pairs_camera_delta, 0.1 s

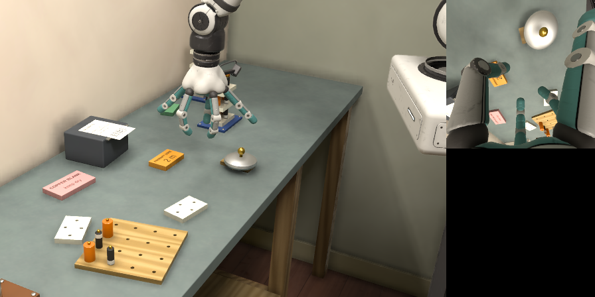R -47 -55 1406, -6 91 41, -18 40 -90, 70, tips 0 -43 147, 113 -37 129, 26 35 147, -25 35 147, -112 -36 130. Camera 673, 5 -90 -43

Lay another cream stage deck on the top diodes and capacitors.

position x=-4 y=+21 z=-23 rotation rx=+0.5 ry=-8.5 rz=-4.1 grip=+1 thumb thumb_x=+0 thumb_y=+0 thumb_z=+0 index index_x=+0 index_y=+0 index_z=+0 middle middle_x=+0 middle_y=+0 middle_z=+0 ring ring_x=+1 ring_y=-1 ring_z=+0 little little_x=-2 little_y=-1 little_z=-2
